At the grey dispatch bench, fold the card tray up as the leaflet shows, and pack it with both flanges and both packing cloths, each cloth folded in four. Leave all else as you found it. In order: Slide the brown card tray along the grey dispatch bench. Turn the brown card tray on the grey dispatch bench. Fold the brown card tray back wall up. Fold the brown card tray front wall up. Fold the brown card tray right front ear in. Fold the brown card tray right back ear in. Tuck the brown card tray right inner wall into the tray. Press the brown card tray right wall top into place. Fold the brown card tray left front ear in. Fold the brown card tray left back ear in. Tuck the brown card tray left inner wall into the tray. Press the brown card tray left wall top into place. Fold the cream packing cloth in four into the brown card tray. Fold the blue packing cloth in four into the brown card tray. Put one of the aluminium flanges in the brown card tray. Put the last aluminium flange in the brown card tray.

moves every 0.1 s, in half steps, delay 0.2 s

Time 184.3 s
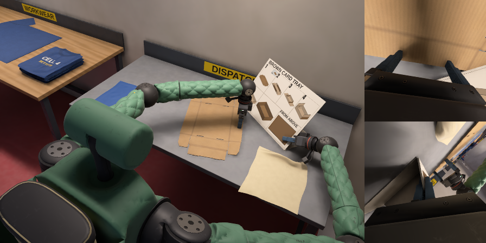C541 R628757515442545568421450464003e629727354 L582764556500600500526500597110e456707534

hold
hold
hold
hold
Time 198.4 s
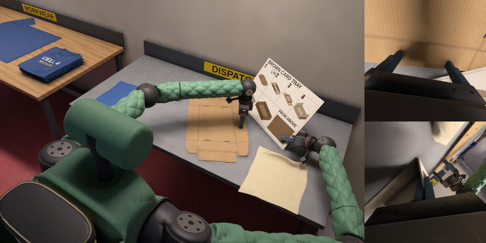C541 R626757515442544568421450465003e629727354 L582764556501600501517499599110e456707534

L497502499497496502500
hold
R494498499 L496504498498496501500
hold
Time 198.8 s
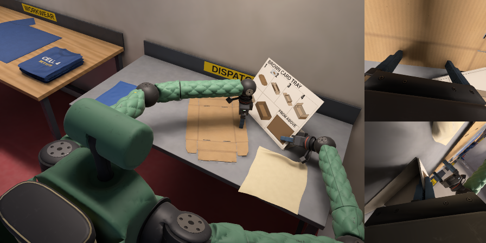C541 R626757515442544568421450465003e629727354 L582764556501600501515499599110e456706534

L497504499498498501500
L497504499498498501500
R496498501 L497504499498496501500
hold
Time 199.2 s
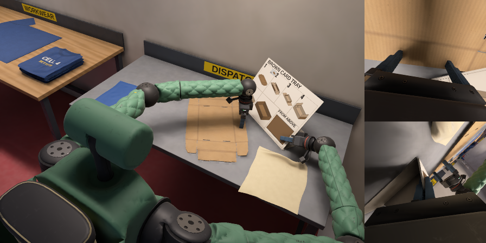C541 R626757515442544568421450465003e629727354 L582764556501600501514499599110e456707534

R494496499502500499500 L497504499498498501500
R494496499 L497504499498498501500
hold
R496498501 L497504499498498501500
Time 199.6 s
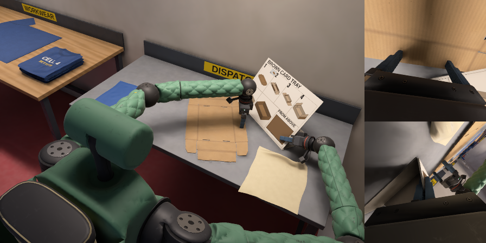C541 R625757515442545568420450465003e629727354 L583764557500600501512499599110e457707534

L497504499498498501500
R496498501 L497504499498496501500
hold
R494496499 L496506498500498500500
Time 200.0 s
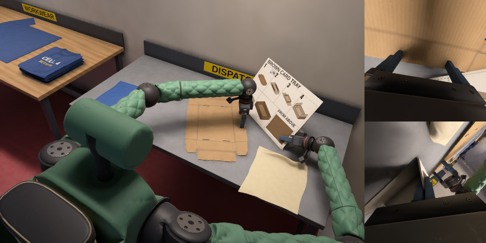C541 R625757516442544569420450465003e629727354 L583764557500600500510500600110e457707534

L497506499500498500500
R496496501
R496498501 L497504499501498502500
R496498501 L497504499501498502500
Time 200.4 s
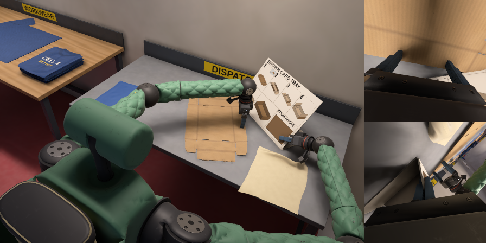C541 R624757516443545569420450466003e629727354 L583764557501600500508500600110e457707534

L497504499500498500500
R496496501 L497504499500498500500
L497504499501498502500
R494496499 L497504499501498502500
